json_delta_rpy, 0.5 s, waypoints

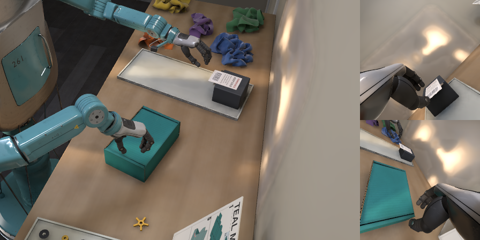R 547 -139 1005, 0 0 -100, 83 56 0, 39, tips 15 20 124, 21 74 126, 4 74 125. L 625 362 989, 64 -7 -77, -76 9 -64, 26, tips 15 -26 125, 21 -67 126, 4 -67 125. Base. Camera 838 -803 1883, -16 68 -72, 95 30 7

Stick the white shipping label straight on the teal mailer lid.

{"right": {"position": {"x": -0.1, "y": 0.2, "z": -0.2}, "thumb": {"thumb_x": 0.1, "thumb_y": -0.4, "thumb_z": 0.1}, "index": {"index_x": 0.0, "index_y": -0.1, "index_z": 0.0}, "middle": {"middle_x": 0.0, "middle_y": 0.1, "middle_z": 0.1}}, "left": {"position": {"x": 23.7, "y": -3.8, "z": -26.9}, "rotation": {"roll": -0.8, "pitch": -6.0, "yaw": 0.6}, "index": {"index_x": 0.0, "index_y": -0.2, "index_z": 0.0}}}
